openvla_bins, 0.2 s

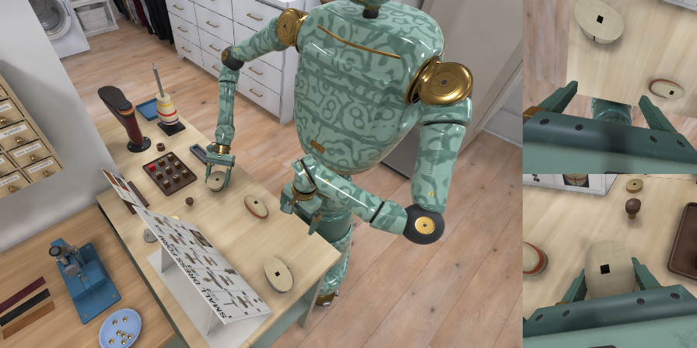R -184 33 1193, -17 98 6, -97 -18 17, 70. L 112 139 906, -4 71 70, -67 -54 50, 110. Base. Camera 1722, 0 -68 -74

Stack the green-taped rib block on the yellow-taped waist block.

128 128 128 128 128 128 139 128 128 128 128 128 128 255 128 128 128
